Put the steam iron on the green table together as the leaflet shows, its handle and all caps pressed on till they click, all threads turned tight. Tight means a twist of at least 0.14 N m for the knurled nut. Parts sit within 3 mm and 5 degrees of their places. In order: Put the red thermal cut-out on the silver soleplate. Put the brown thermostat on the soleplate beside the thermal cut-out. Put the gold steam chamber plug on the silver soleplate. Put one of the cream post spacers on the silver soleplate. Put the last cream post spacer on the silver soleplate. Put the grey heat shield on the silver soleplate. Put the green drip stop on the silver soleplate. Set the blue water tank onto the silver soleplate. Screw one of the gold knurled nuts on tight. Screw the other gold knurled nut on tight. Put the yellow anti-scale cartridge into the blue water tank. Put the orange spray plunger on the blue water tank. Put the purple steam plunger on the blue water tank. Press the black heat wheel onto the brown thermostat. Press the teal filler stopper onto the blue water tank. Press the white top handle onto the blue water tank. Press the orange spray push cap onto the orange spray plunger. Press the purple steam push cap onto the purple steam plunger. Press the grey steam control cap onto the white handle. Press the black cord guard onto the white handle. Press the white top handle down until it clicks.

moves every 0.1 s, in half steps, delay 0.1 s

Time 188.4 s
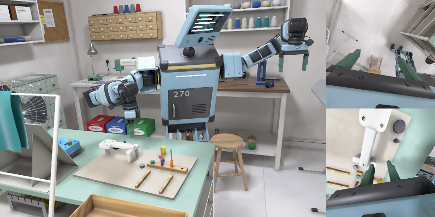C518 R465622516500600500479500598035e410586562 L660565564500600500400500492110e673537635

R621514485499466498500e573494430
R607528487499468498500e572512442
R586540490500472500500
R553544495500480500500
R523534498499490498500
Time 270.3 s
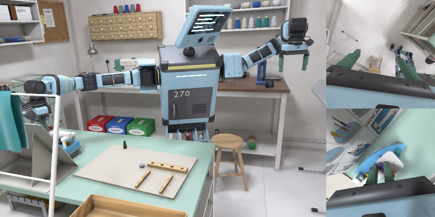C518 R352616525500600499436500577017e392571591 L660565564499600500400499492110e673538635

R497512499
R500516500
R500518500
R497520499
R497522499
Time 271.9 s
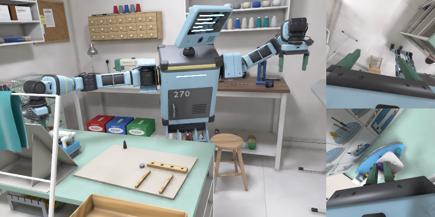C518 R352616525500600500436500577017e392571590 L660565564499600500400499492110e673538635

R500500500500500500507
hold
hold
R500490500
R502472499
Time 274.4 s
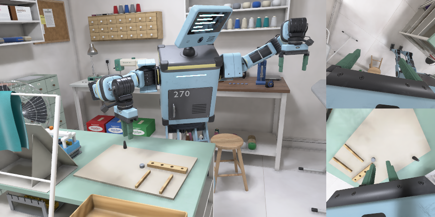C518 R461613489500600500436500577031e417573553 L660565564500600500400500492110e673537635

R550602483
R527598492
R512578497
R504552500
R502526499
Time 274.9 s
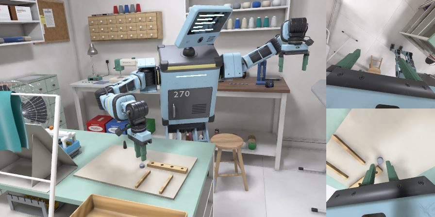C518 R471636486500600500436500577031e425583548 L660565564500600500400500492110e673538635

hold
R500502500
hold
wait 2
R499514498
R501528497
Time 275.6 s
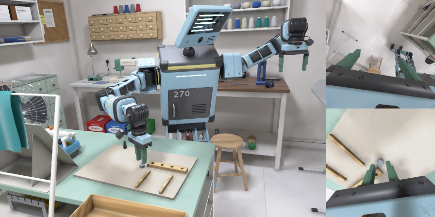C518 R471639486500600500436500577031e425585548 L660565564499600500400499492110e673537635

R502532499e504506498
R500524500
hold
R498504501
hold
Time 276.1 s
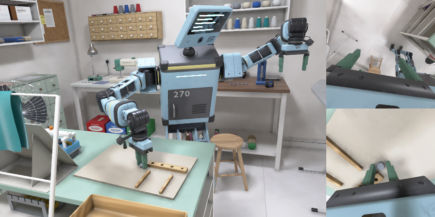C518 R471645486500600500436500577031e426587548 L660565564499600500400499492110e673538635

R500500500500500500469
hold
hold
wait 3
R502494499
R502484499
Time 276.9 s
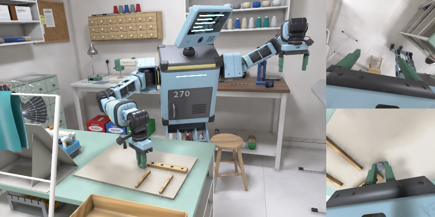C518 R471645486500600500436500577021e426587548 L660565564499600500400499492110e673538635

R498456501
R493428503
R483402506
R470388512
R449390518e466450521
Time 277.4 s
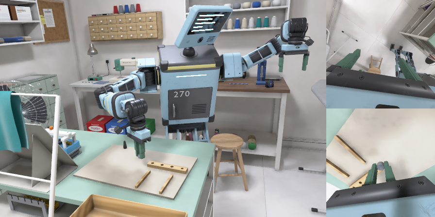C518 R470630486500600499436501577021e424581549 L660565564499600500400499492110e673538635

R429404527e454456533
R408428535e443468547
R393454540
R385474541
R381490543
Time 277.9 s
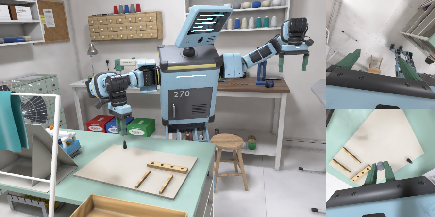C518 R449608494500600499436501577021e411572559 L660565564499600500400499492110e673538635

R380498545
R380500545
R381500543
R381500543
R379500544
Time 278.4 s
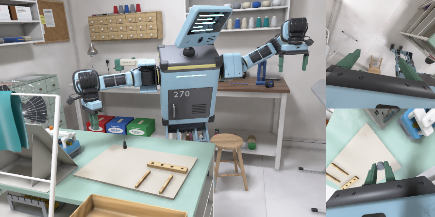C518 R414606507500600499436501577021e395571582 L660565564499600500400499492110e673538635

R381500543
R381500543500500500500
R379500544
R380500545
R382502545
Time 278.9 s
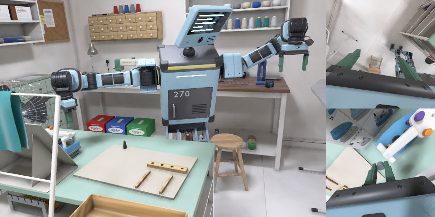C518 R385606518501600500436501577021e391571593 L660565564499600500400499492110e673538635

R381504543
R383508542
R394514539
R411522531
R445524519
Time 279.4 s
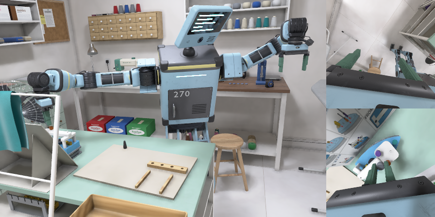C518 R351609531501600499436501577021e390570596 L660565564499600500400499492110e673538635

R477524507
R496514500
hold
hold
hold
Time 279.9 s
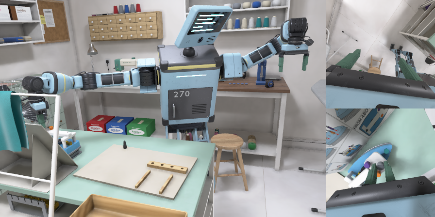C518 R346612533500600500436500577021e390571595 L660565564499600500400499492110e673538635

R501506497
R501510497500498500500
R500512500
R500512500
R500512500
R500512500
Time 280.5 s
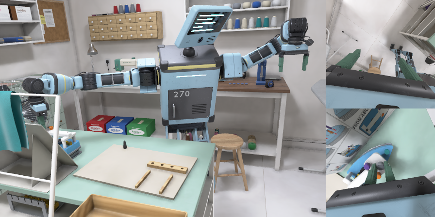C518 R346615533500600500435500576021e390571596 L660565564499600500400499492110e673538635

R500512500
R500512500
hold
hold
R500500500
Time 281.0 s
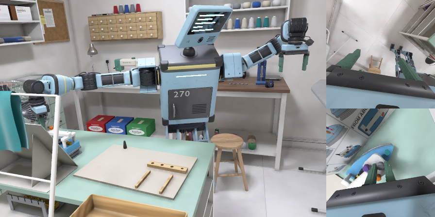C518 R346617533500600499435500576021e390571596 L660565564499600500400499492110e673538635

hold
hold
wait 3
R502506499
R502512499
R500516500
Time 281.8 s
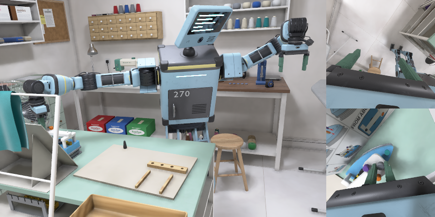C518 R346617533500600499435500576021e390571596 L660565564499600500400499492110e673538635

R500520500
R502520499
R502522499
R502524499
R502522499
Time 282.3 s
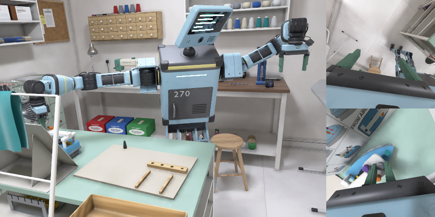C518 R346617533499600499435501576022e390571596 L660565565499600500400499492110e673538635

R502514499
R502504499
R502498499
R502494499
R502492499
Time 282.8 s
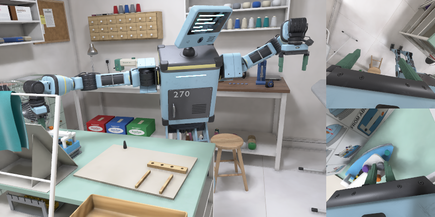C518 R346617533500600500435500576021e390572596 L660565564500600500400500492110e673538635

hold
hold
hold
R501500502
hold
hold
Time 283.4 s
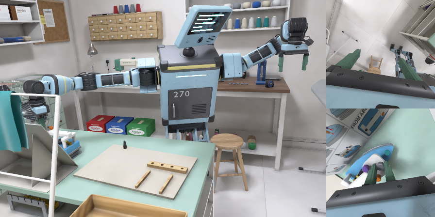C518 R346617533500600499435500576021e390572596 L660565564500600500400500492110e673538635

hold
R500500500500500500500
hold
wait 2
R500500500500500500510
R500500500500500500507
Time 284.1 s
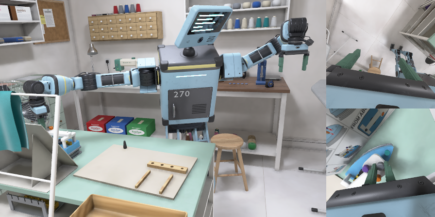C518 R346617533500600499435500576021e390572596 L660565564499600500400499492110e673538635

hold
hold
R500496500
R502478499
R511462499
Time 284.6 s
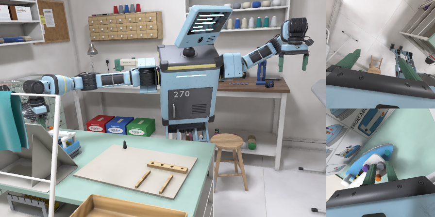C518 R346617533500600499435500576028e390572596 L660565564499600500400499492110e673538635

R547458500
R582464501
R605478503
R618488502
R623498502
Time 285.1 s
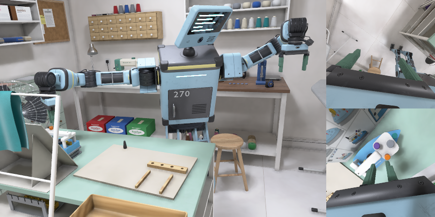C518 R364608533499600499435500576028e389569604 L660565564499600500400499492110e673538635

R622500500501500497500
R624502501
R624500501
R624500501
R623502499
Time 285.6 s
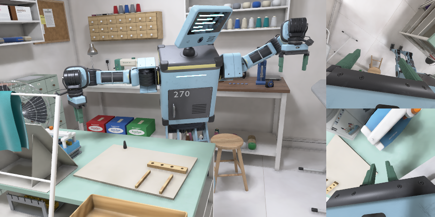C518 R397607533499600499435500576028e388568609 L660565564500600500400500492110e673538635

R623504499
R624508501
R620520501
R615534501
R602558501e514516449
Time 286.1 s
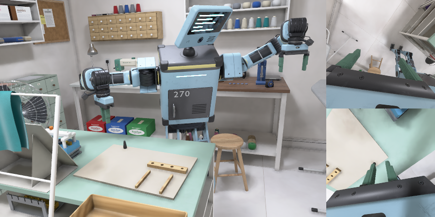C518 R429610533500600499435500576028e390571599 L660565564500600500400500492110e673538635

R584576500
R553582499
R529578500
R511554499
R503532501499500498500
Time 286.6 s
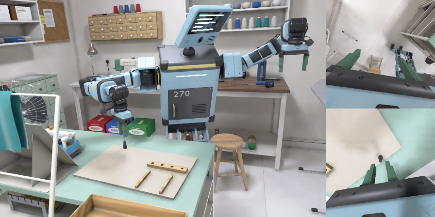C518 R445630532500600500435500576028e392576589 L660565564499600500400500492110e673537635

hold
hold
hold
R500500500
R500504500
R500520500
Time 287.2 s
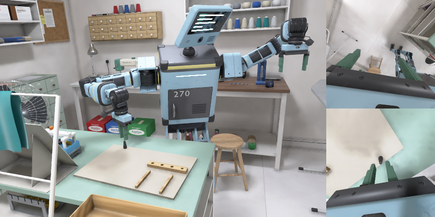C518 R446633533501600499435501576028e392577590 L660565564499600500400499492110e673537635

R500536500501500502500
R500546500
R500546500
R500538500
R500526500
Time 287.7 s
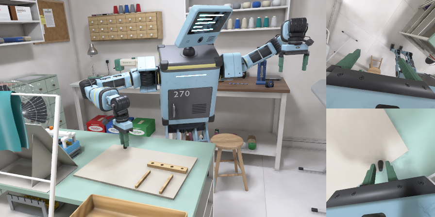C518 R446642533500600500435500576028e393579589 L660565564499600500400499492110e673537635

R500514500
hold
hold
R500500500500502500472
hold
hold
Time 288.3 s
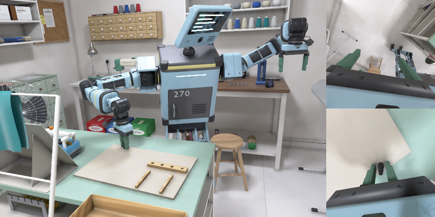C518 R446645533500600500436500577017e393580589 L660565564499600500400499492110e673537635

hold
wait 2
R500494500
R500484500
R497458499
R495430498
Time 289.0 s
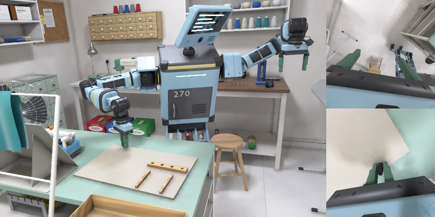C518 R445641532500600500436500577017e393579589 L660565564499600500400499492110e673537635

R483402497
R468388493
R446392488
R426406484
R402430480
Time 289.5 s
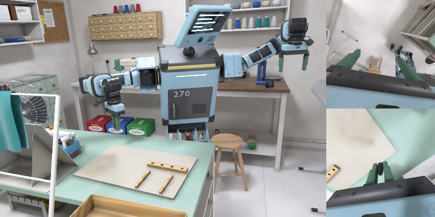C518 R436616531500600499436501577017e391574592 L660565564499600500400499492110e673537635

R388452478
R380474475
R376490472
R373502474
R375506475
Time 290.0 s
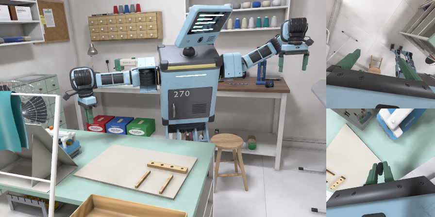C518 R405607525501600500436501577017e390571598 L660565564499600500400499492110e673537635

R390510477
R408516479
R440520486
R474520492
R495514498
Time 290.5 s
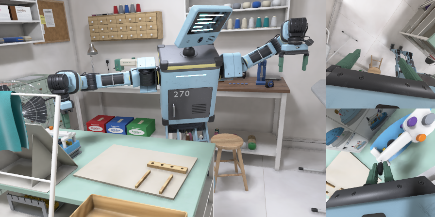C518 R382610520501600500436501577017e391572595 L660565564499600500400499492110e673537635

hold
hold
hold
R500504500
R500508500497498499500
R501510502
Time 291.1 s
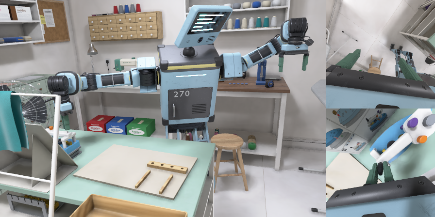C518 R382612520500600499436500577017e390572596 L660565564499600500400499492110e673537635

R501510502
R500512500
R500512500
R500512500
R500516500500500500500
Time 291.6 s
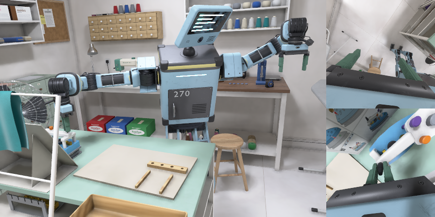C518 R382614520500600498435501576017e390572597 L660565564499600500400499492110e673537635

R499494498
hold
hold
hold
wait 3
R500498500501500497500
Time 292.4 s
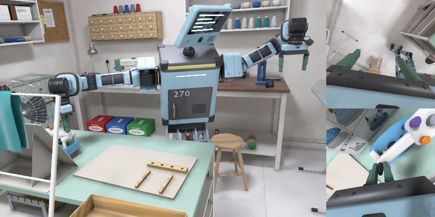C518 R382614520500600498435501576017e390572597 L660565564499600500400499492110e673537635

hold
R499504498501500497500
R500510500
R500516500
R499520498
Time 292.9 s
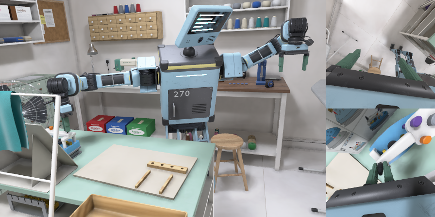C518 R382614520502600499435502576017e390572596 L660565565499600500400499492110e673537635

R497510499
R500500500
hold
R499502498
hold
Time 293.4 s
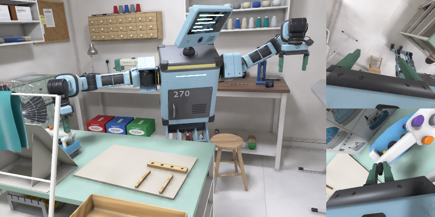C518 R382615520502600499435502576017e390572596 L660565564499600500400499492110e673537635

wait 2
R497504499
R497508499
R497512499
R497516499
R497520499
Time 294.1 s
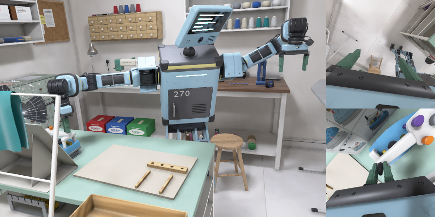C518 R382615520502600498435503576017e390572597 L660565565499600500400499492110e673537635

R497524499
R497526499
R497528499
hold
hold
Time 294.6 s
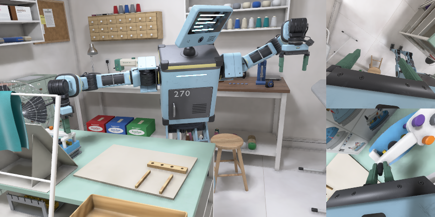C518 R382616520502600498435503576017e390572597 L660565565499600500400499492110e673537635

R497518499
R497510499
R497504499
R497500499
R497498499
hold
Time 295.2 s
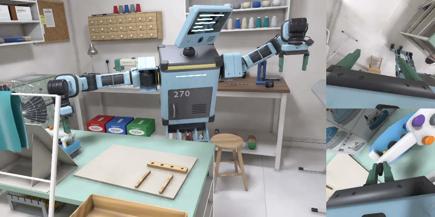C518 R382616520502600499435502576017e390573597 L660565564499600500400499492110e673537635

hold
R500500500
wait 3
R500500500500500500510
R500500500500500500508
hold
